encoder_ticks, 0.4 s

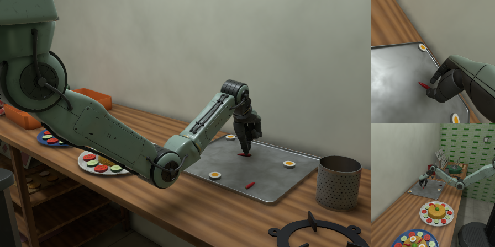R joints 17 40 79 8 -82 -25, 785 -177 38, 2 -14 -99, 99 11 0, 7, tips 19 37 148, 21 75 150, 8 53 90, -13 48 79. Torso joints 523. Base. Camera -354 -586 547, 82 47 -33, 49 -87 -4
2241,2506,2951,2138,1111,1769,7,19,37,148,21,75,150,8,53,90,-13,48,79,523,0,0,2048

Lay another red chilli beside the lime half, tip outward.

2237,2494,2945,2136,1129,1770,0,19,45,148,22,66,150,8,53,89,-13,48,79,523,0,0,2048
